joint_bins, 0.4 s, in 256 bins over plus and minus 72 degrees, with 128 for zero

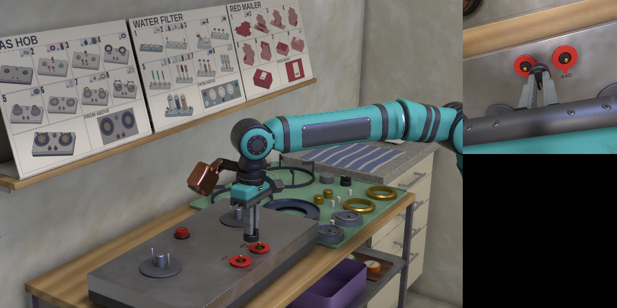R joints -46 25 68 0 87 49, 649 606 151, 0 -1 -100, 5 100 -1, 11. Camera -75 1906 831, 49 -81 -31, -86 -51 0

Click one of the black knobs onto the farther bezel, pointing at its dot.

126 132 123 128 128 130 0
